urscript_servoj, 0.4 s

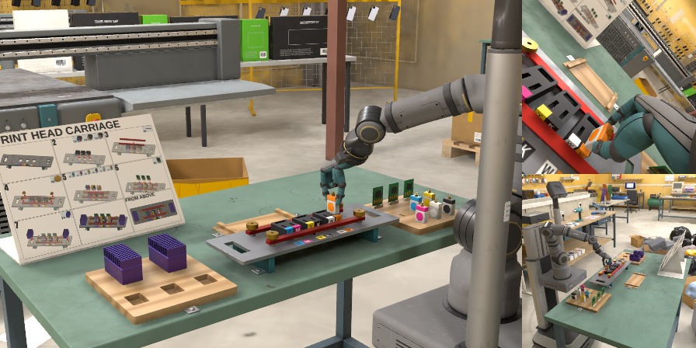R joints -76 -23 -57 126 -48 39 46, 442 61 927, 0 0 -100, 100 1 0, 14, tips 12 20 104, 12 57 105, 6 38 53. Torso joints 429. Base. Camera -693 1029 1390, 80 -54 -26, -56 -83 -1
servoj([-1.3344, -0.4042, -0.9977, 2.1909, -0.8433, 0.6753, 0.8020])
rq_move(210)
set_thumb([0.012, 0.020, 0.104])
set_index([0.012, 0.057, 0.105])
set_middle([0.006, 0.038, 0.053])
set_torso([0.429])
set_base([0.000, 0.000, 0.0000])

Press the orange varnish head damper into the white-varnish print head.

servoj([-1.3315, -0.3920, -1.0071, 2.2071, -0.8481, 0.6486, 0.8108])
rq_move(255)
set_thumb([0.017, 0.057, 0.088])
set_index([0.020, 0.022, 0.088])
set_middle([0.006, 0.038, 0.052])
